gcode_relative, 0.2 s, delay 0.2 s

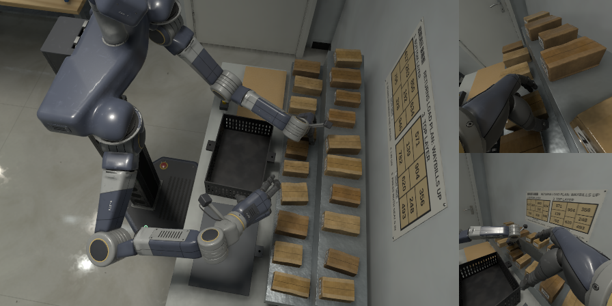R 455 -241 353, 0 71 -71, 80 42 42, 96, tips 15 -12 123, 23 106 124, 6 106 125, -10 40 66, -21 39 60. L 644 138 112, 39 2 -92, 5 -100 1, 76, tips 15 -1 124, 24 -92 126, 7 -92 125, -10 -40 66, -22 -39 59. Base. Camera 448 -649 1312, -8 47 -88, 98 18 0

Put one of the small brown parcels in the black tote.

T2 G91 G1 X0.0 Y0.0 Z0.0 A0.0 B0.0 C0.0 S42.7
T2 M100 (thumb) 0.1 -1.5 0.1
T2 M100 (index) 0.0 4.9 0.0
T2 M100 (middle) 0.0 2.8 0.0
